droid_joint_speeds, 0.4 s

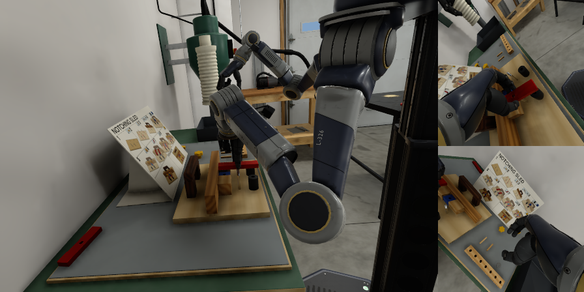R joints 47 67 -43 97 71 -99 -8, 503 -219 296, 0 0 -100, 77 64 0, 42, tips 15 18 124, 23 75 125, 6 75 125, -10 40 66, -22 39 60. L joints 66 38 -79 119 63 -86 -28, 369 114 128, 0 0 -100, -38 92 0, 23, tips 15 -27 124, 23 -66 126, 7 -66 125, -10 -42 56, -22 -42 51. Torso joints 634. Base. Camera 131 722 417, 41 -85 -33, -91 -40 -11

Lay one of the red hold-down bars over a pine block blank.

[0.00, 0.00, 0.00, 0.00, 0.00, 0.00, 0.00, 0.56, 0.000, 0.000, 0.000, 0.000, 0.000, 0.000, 0.000, 0.000, 0.000, 0.000, 0.000, 0.000, 0.000, 0.000, 0.000, 0.06, -0.05, -0.06, -0.02, -0.04, 0.02, -0.03, 0.91, 0.000, 0.000, 0.000, 0.000, 0.000, 0.000, 0.000, 0.000, 0.000, 0.000, 0.000, 0.000, 0.000, 0.000, 0.000, 0.000, 0.000, 0.000, 0.000]
